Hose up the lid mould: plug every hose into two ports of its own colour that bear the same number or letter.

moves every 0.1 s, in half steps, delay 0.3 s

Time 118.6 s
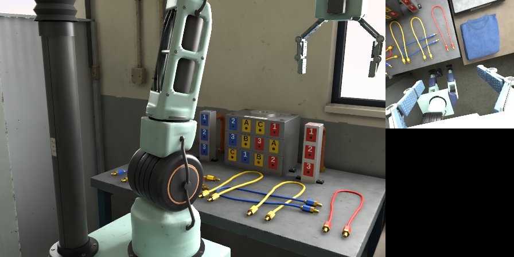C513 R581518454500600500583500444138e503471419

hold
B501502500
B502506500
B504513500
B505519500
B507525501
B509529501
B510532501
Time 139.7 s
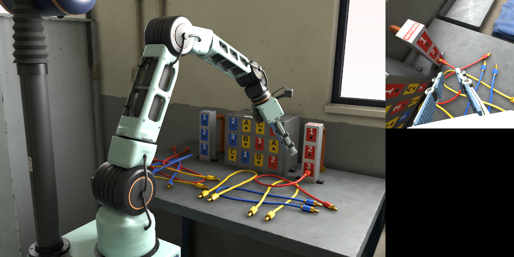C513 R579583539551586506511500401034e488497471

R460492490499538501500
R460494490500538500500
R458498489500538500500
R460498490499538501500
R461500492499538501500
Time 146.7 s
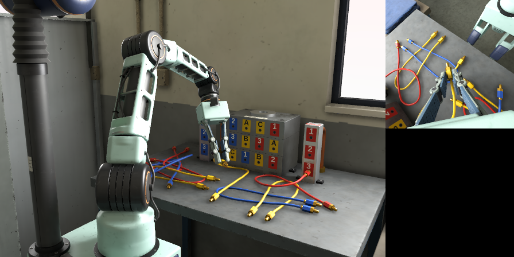C513 R526591535520587454408500461017e470505494

R519502520500462500500
R522504520501462499500
R524506522503462500500
R521506522501464501500
R521506522500464500500
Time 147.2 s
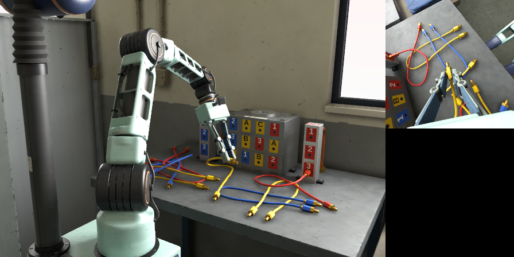C513 R532591541534586463428499431017e469504492

R522506520500462500500
R522508520500462500500
R522508520500462500500
R521508522501462499500
R519508520503464500500
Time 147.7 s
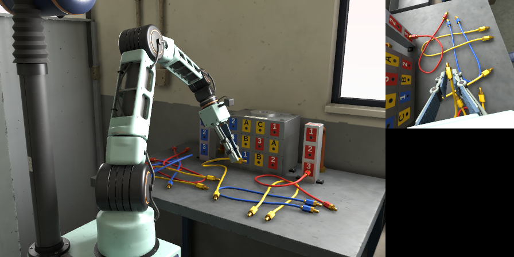C513 R538593547545587478457499410017e469502488

R519510520501462501500
R519510520500462500500
R519510520500462500500
R519510520500462500500
R521512519500462500500
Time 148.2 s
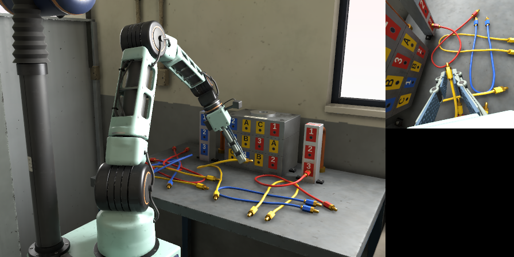C513 R543596552549587495491500400017e471499484

R518512519500464500500
R516512518501464501500
R516512518501462501500
R518514516500462500500
R515512516500462500500
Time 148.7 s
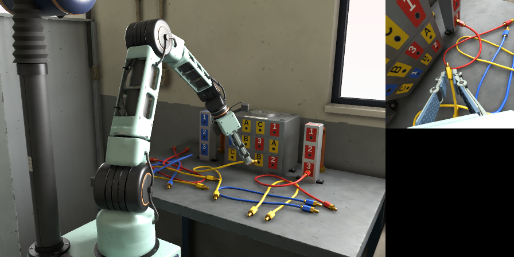C513 R548599558548587512526499403017e475498481

R513514515500462500500
R512512514500462500500
R510512512500462500500
R509512511500464500500
R509510508501466501500
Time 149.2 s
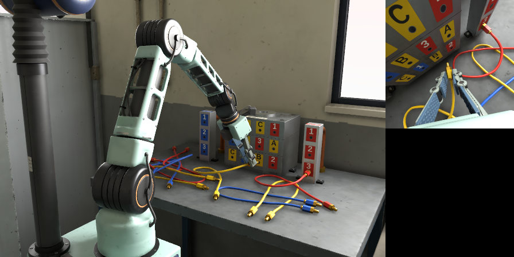C513 R553603562540587528558499419017e482498478

R507506510501470501500
R507504507500476500500
R507502510500486500500
R509500514
R511498518
